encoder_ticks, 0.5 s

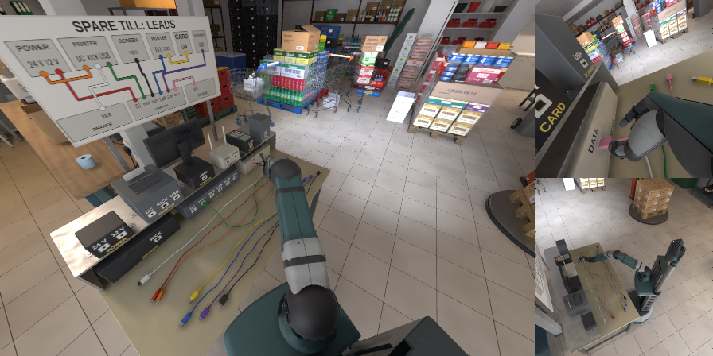R joints 21 65 70 -15 86, 833 -253 77, 84 32 -43, 24 -94 -25, 18, tips 15 24 124, 15 70 126, 6 43 74. Torso joints 657. Base. Head -28 42. Camera 14 133 766, 66 -35 -67, -47 -88 0
2282,2783,2840,1881,3025,18,15,24,124,15,70,126,6,43,74,657,0,0,2048,1728,2526

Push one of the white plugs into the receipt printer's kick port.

2318,2669,3017,1817,3005,10,15,31,123,16,62,124,6,43,72,657,0,0,2048,1729,2526
